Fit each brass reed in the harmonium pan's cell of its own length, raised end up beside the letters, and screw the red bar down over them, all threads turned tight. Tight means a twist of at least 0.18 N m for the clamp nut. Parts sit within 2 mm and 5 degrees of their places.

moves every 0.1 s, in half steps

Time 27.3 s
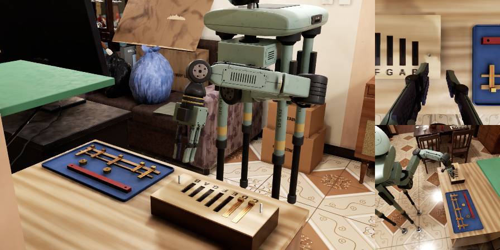C521 R494623508481595474419500558030e594582537

R420506575e434476473
R416508577
R418508575
R416510577498502502500e412482477
R418512577e408478483
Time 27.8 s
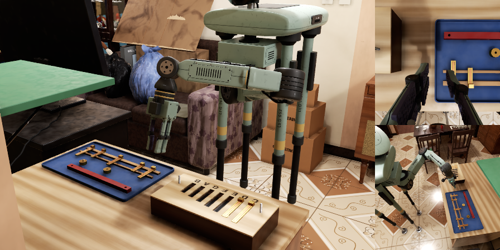C521 R473625528481594473419500558030e573576530

R418514575e403480488
R416512575e397484492
R420512575e396488498
R418512577e387514495
R418514575500500502500e384528499
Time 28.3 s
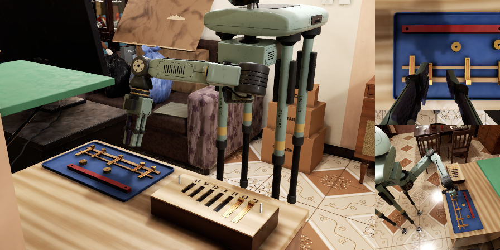C521 R451628549481594472419501559030e545573528

R418514575e387516511
R420514575e392502525
R418512577e394498533
R418512575e397502538
R418512575498500502500e399504544
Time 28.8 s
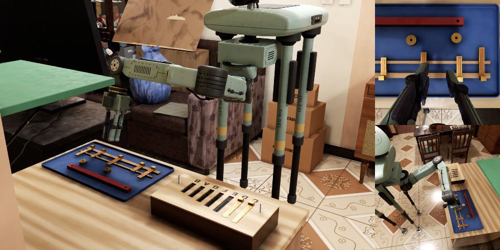C521 R428632569481594472419501558030e515575535

R418514575e404506550
R425514568e416508551
R436514557e431510546
R457518540e454512532
R476520522
